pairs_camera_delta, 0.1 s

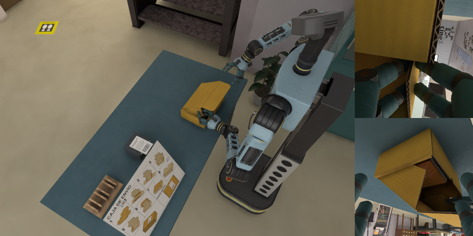R 324 -255 1524, -51 63 59, 41 78 -48, 103, tips 19 -59 131, 19 60 131, -19 59 131, -19 -60 131. L 133 -26 1462, -73 -50 46, -66 69 -30, 0, tips 19 7 131, 19 -7 131, -19 -8 131, -19 6 130. Base. Camera 2121, -4 -54 -84

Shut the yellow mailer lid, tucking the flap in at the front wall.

R: position x=-13 y=-12 z=-24 rotation rx=+0.0 ry=+3.5 rz=-12.4 thumb thumb_x=+0 thumb_y=+0 thumb_z=+0 index index_x=+0 index_y=+0 index_z=+0 middle middle_x=+0 middle_y=+0 middle_z=+0 ring ring_x=+0 ring_y=+0 ring_z=+0 | L: position x=+0 y=+0 z=+0 rotation rx=+0.3 ry=+0.0 rz=+0.1 thumb thumb_x=+0 thumb_y=-7 thumb_z=-2 index index_x=+0 index_y=+14 index_z=-7 middle middle_x=+0 middle_y=+15 middle_z=-8 ring ring_x=+0 ring_y=-10 ring_z=-5
